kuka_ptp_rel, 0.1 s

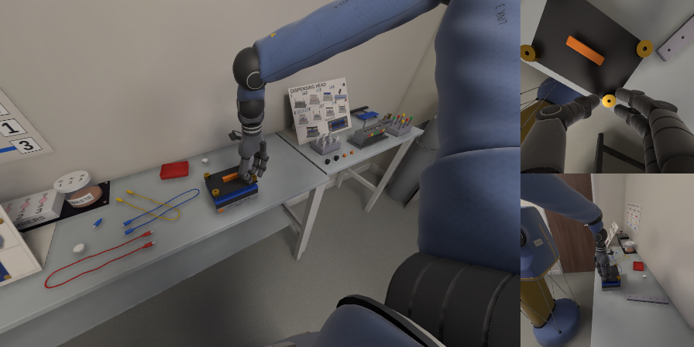R joints 131 39 -130 126 -63 18 -134, 620 -218 125, 0 0 -100, 57 -82 0, 25, tips 0 -24 177, 15 23 178, -15 23 178. Torso joints 618. Base. Camera 133 -39 591, 69 -29 -66, -39 -92 0

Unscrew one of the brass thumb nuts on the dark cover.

PTP_REL {A1 -0.30, A2 0.16, A3 0.54, A4 -0.12, A5 -0.46, A6 0.05, A7 10.10}
GRIP(25.2)
